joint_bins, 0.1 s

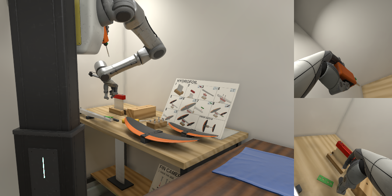R joints 63 30 -105 114 20 -90 135, 525 -37 130, 4 5 -100, 94 -33 2, 17, tips 16 28 122, 17 74 124, 7 47 80, -11 43 71. L joints 117 59 -113 128 30 -48 102, 638 32 553, 38 -10 -92, -82 42 -39, 36, tips 14 -23 134, 25 -74 135, 7 -75 135, -11 -69 131. Torso joints 889. Base. Camera -903 -491 391, 98 14 -17, 14 -99 0

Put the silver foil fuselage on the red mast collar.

128 127 128 129 128 126 129 41 128 128 128 128 128 128 128 128 128 128 128 128 129 130 128 130 127 127 128 52 128 128 128 128 128 128 128 128 128 128 128 128 128 122 133 128
